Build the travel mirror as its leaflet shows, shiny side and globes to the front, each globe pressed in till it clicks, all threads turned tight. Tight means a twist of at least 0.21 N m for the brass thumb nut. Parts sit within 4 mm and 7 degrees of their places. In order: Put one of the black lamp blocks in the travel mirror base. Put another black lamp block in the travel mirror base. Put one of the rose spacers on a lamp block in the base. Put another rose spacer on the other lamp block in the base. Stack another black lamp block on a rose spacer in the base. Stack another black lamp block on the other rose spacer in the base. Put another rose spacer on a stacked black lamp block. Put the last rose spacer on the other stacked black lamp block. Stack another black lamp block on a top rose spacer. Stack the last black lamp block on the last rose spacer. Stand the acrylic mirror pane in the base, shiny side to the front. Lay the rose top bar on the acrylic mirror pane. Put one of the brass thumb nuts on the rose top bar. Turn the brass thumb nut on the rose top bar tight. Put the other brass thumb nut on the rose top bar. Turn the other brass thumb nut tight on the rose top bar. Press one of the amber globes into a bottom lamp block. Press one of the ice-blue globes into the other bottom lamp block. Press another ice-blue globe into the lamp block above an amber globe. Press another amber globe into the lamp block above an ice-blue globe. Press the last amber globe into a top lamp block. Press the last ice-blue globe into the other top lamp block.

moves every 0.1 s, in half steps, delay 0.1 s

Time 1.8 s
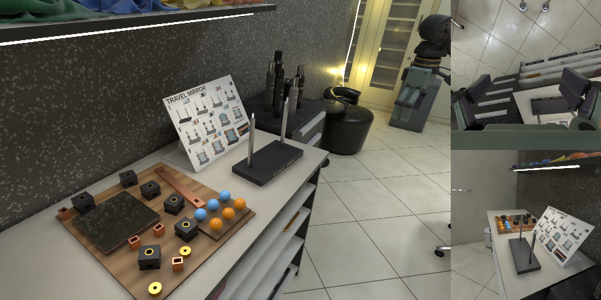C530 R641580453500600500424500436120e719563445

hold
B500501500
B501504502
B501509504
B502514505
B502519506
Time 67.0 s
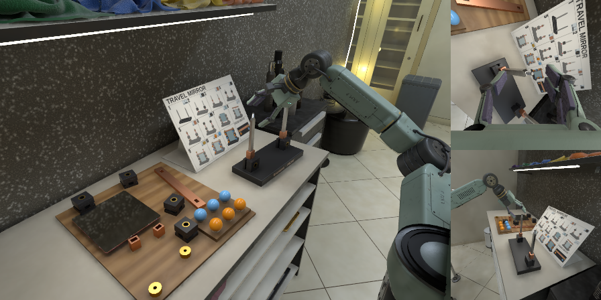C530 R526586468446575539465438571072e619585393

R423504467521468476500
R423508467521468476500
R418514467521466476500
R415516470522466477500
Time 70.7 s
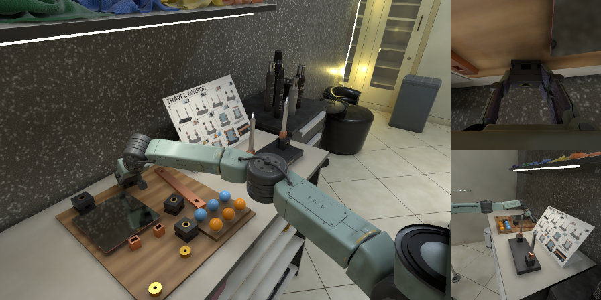C530 R417642453462576552419500441049e525595389

R502452501
R510434502496506505500
R521432506490514509500
R532444511483522515500
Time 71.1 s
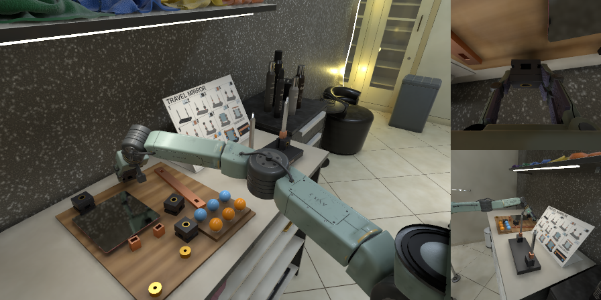C530 R418633453462576552418498442049e525591389

R540464512480526518500
R542470513479528520500
R544470514479528520500
R543472511478528517500e538496518
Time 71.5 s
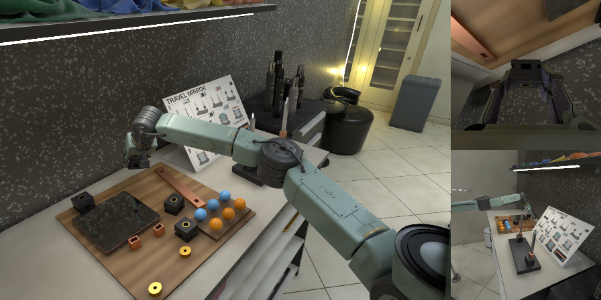C530 R426623456461578548410480460049e533586393

R544474514478530517500
R544474514480530518500
R545472512479528520500
R545470512479528520500
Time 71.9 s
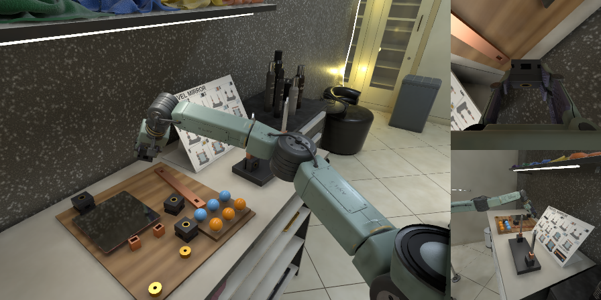C530 R435617458461580545408463485049e542585397

R547470512480530518500
R547470511480530518500
R547470511482530518500
R547470512481530520500
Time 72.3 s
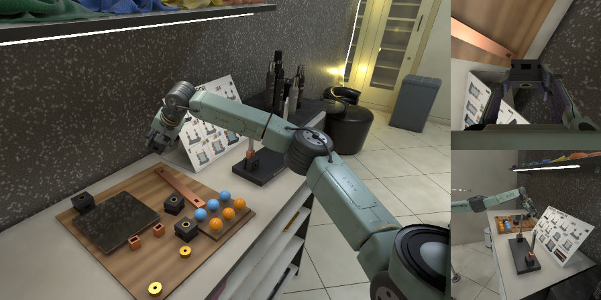C530 R446611461458581541414450512049e552583400

R547472511479530520500
R547472511480530518500
R549470511480530518500
R548472509482528518500
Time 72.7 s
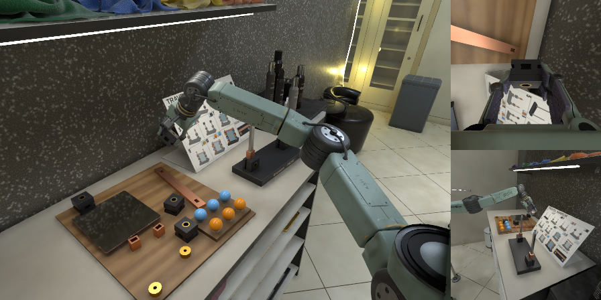C530 R456604463455580539429442539049e562581402

R549470511482530518500
R550472509482530518500
R550472509481528520500
R554472511481530520500
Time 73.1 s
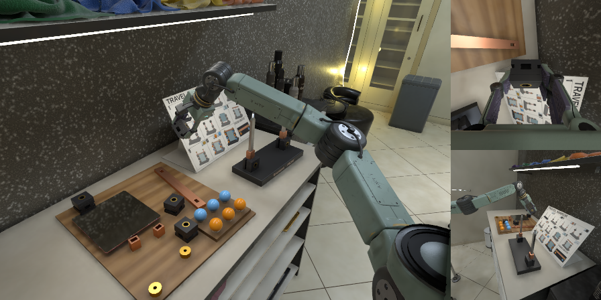C530 R467598465453579539449440561049e572580403

R555470509482530518500
R553472507482528518500
R553472508482528518500
R555474509481530520500
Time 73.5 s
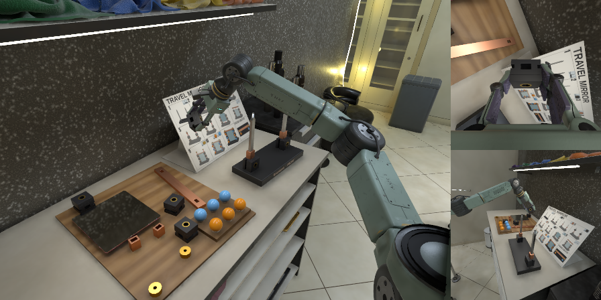C530 R479591467449577539474443578049e582580403

R555472507481530520500
R558472506483530521500
R556474505484530519500
R559476504483530521500e546508493
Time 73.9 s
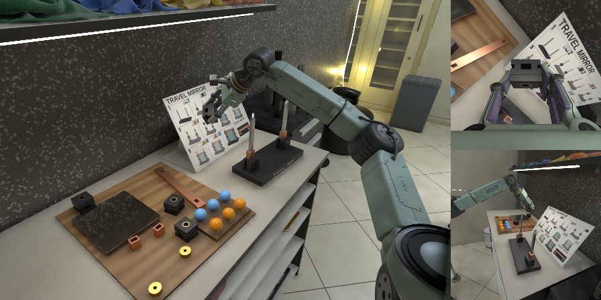C530 R491585469446574540501453588049e593580401

R559474504483530521500e544510492
R561476503483530521500
R559476502483528521500
R562476501483530521500
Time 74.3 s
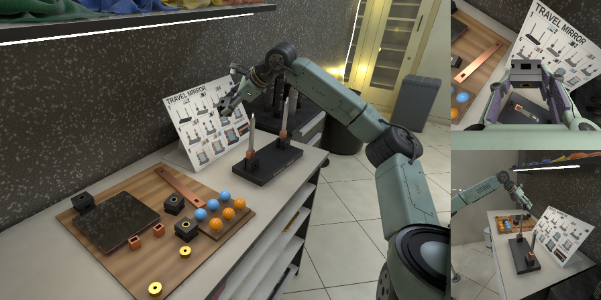C530 R504580470445571544529467590049e604582399

R560478501483530521500
R563480500485530522500
R561484499485528520500
R556496501485526520500
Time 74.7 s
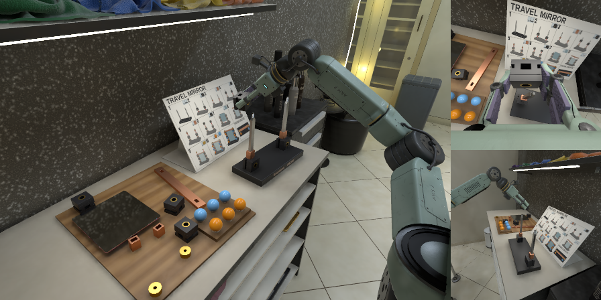C530 R518575470443567548553485584049e614583395

R543512505486522518500
R525524508491514511500
R506528507497506503500
R497520503500502500500
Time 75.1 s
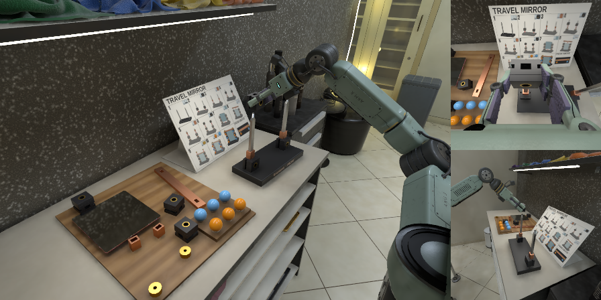C530 R528577471443564551567500575049e622587392

R499508502
hold
R500500500
hold
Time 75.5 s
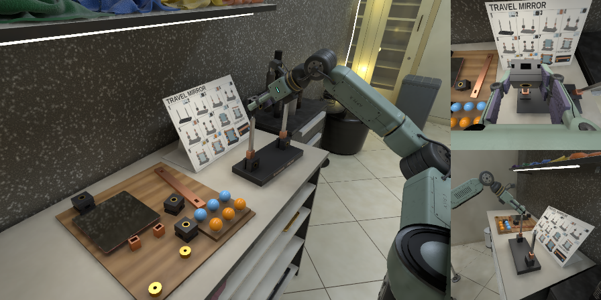C530 R527579471443564551567500574049e622588392

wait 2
R498510499
R498520499
R498524499
R500524500
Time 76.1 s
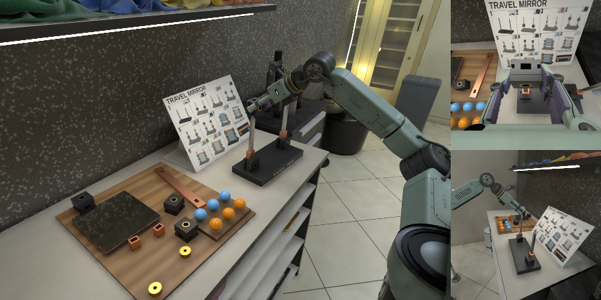C530 R527582471443564552567500574049e623589392

R500524500
R500526500
R500530500
R500536500
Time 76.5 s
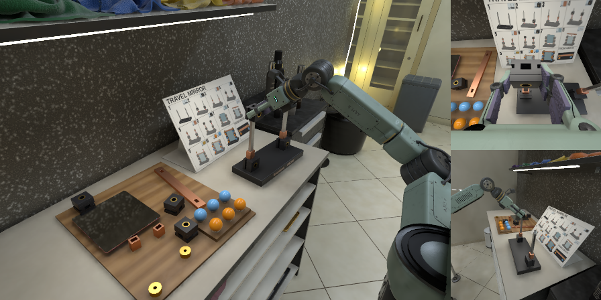C530 R527587471443564552567500574049e624593392

R500552500
R500568500
R500576500
R500576500
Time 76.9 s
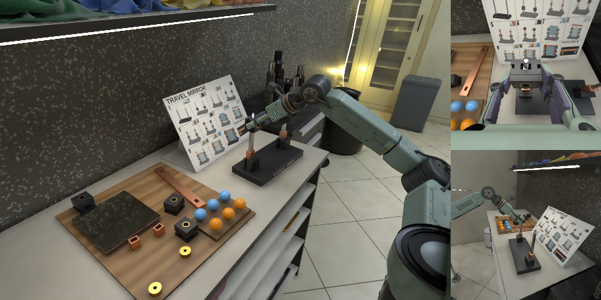C530 R527599471443564552567500574049e626600391

R500572500
R500564500
R500548500498500499500
R501530498
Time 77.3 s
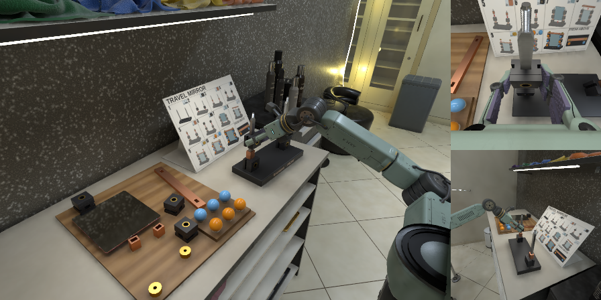C530 R527614471443564552567500574049e629609389

R501516498
R500504500
hold
hold
R500502500500500500517
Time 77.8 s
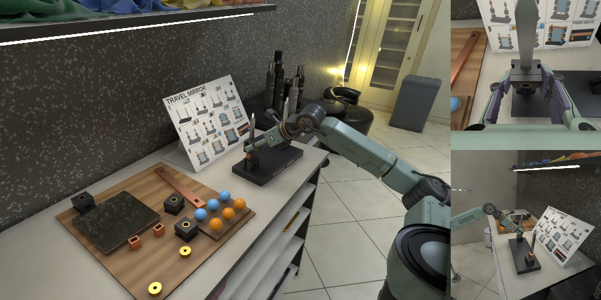C530 R527618471443565551567500574049e629611389

hold
hold
hold
R500498500
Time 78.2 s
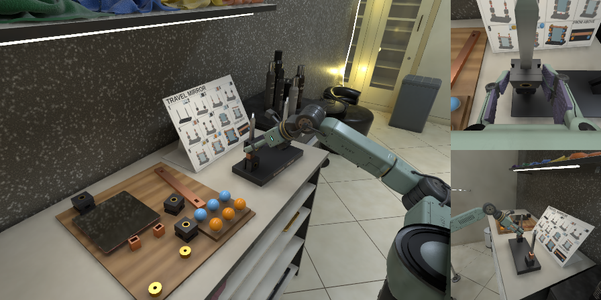C530 R527619471443565551567500574064e629611389

hold
hold
hold
R513484490
R525464476499502502506
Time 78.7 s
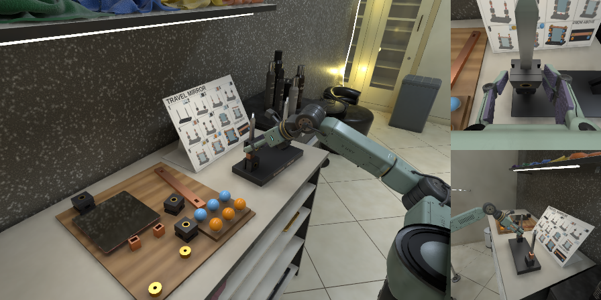C530 R527618471443565551567500574066e629611389

R529448460494502500500
R520446450487504499500
R495462448478508500500
R469480449470512499500
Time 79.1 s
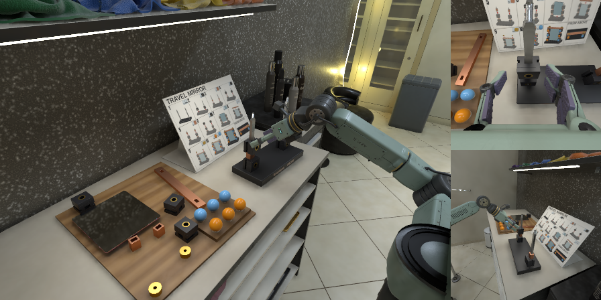C530 R532609463444567550569504572072e634606386

R456492450465514497500
R456494450465516495500
R456494450468518494500
R453496446469520492500
